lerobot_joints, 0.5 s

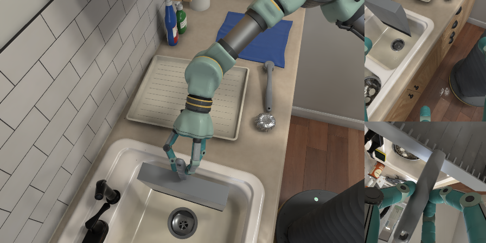R joints -40 133 9 87 -4 38 -3, 601 -366 233, 52 50 -69, -71 70 -3, 14, tips 0 -22 146, 5 10 141, -5 10 141. L joints 72 34 -37 102 -106 111 -131, 465 67 318, -8 -76 -64, -95 -13 28, 142, tips 0 82 147, 71 -41 147, -71 -41 147. Torso joints 441. Camera 666 -149 801, -18 -51 -84, -90 44 -7
{"right_j1.pos": -39.6, "right_j2.pos": 132.6, "right_j3.pos": 9.3, "right_j4.pos": 87.5, "right_j5.pos": -3.9, "right_j6.pos": 38.2, "right_j7.pos": -2.9, "right_grip.pos": 10, "right_thumb_x.pos": 0.0, "right_thumb_y.pos": -21.8, "right_thumb_z.pos": 146.2, "right_index_x.pos": 5.4, "right_index_y.pos": 9.9, "right_index_z.pos": 141.2, "right_middle_x.pos": -5.5, "right_middle_y.pos": 9.8, "right_middle_z.pos": 141.1, "left_j1.pos": 72.4, "left_j2.pos": 33.6, "left_j3.pos": -36.6, "left_j4.pos": 102.4, "left_j5.pos": -106.3, "left_j6.pos": 111.0, "left_j7.pos": -131.2, "left_grip.pos": 100, "left_thumb_x.pos": 0.0, "left_thumb_y.pos": 82.0, "left_thumb_z.pos": 146.6, "left_index_x.pos": 71.1, "left_index_y.pos": -41.0, "left_index_z.pos": 146.5, "left_middle_x.pos": -71.1, "left_middle_y.pos": -41.0, "left_middle_z.pos": 146.5, "t1.pos": 440.7}

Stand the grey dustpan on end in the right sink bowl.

{"right_j1.pos": -55.2, "right_j2.pos": 127.5, "right_j3.pos": 18.3, "right_j4.pos": 87.0, "right_j5.pos": -0.8, "right_j6.pos": 28.4, "right_j7.pos": -8.4, "right_grip.pos": 8, "right_thumb_x.pos": 0.0, "right_thumb_y.pos": 9.6, "right_thumb_z.pos": 128.1, "right_index_x.pos": -10.7, "right_index_y.pos": -12.0, "right_index_z.pos": 123.2, "right_middle_x.pos": 12.0, "right_middle_y.pos": -10.0, "right_middle_z.pos": 123.6, "left_j1.pos": 72.4, "left_j2.pos": 33.7, "left_j3.pos": -36.6, "left_j4.pos": 102.5, "left_j5.pos": -106.2, "left_j6.pos": 111.0, "left_j7.pos": -131.1, "left_grip.pos": 100, "left_thumb_x.pos": 0.0, "left_thumb_y.pos": 82.0, "left_thumb_z.pos": 146.6, "left_index_x.pos": 71.1, "left_index_y.pos": -41.0, "left_index_z.pos": 146.5, "left_middle_x.pos": -71.1, "left_middle_y.pos": -41.0, "left_middle_z.pos": 146.5, "t1.pos": 440.7}
